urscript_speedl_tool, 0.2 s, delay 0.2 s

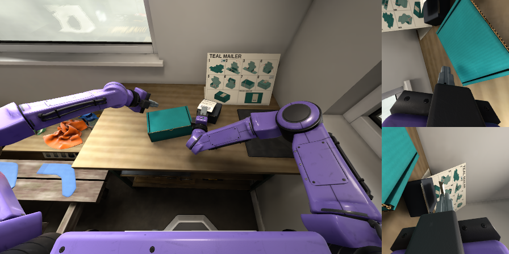R 68 498 499, 20 5 98, 1 -100 5, 0. L -178 471 510, 45 71 54, -44 70 -56, 0. Base. Head 0 52. Camera 636, 0 79 62, 100 0 0

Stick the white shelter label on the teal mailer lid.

speedl(in_tool([0.176, 0.001, -0.051, -0.01, 0.67, -0.03]), a=5) # right
rq_move(255) # right
speedl(in_tool([0.000, 0.000, 0.000, 0.00, 0.00, 0.00]), a=5) # left
rq_move(255) # left
set_base([0.000, 0.000, 0.00])
set_head([0.00, 0.00])
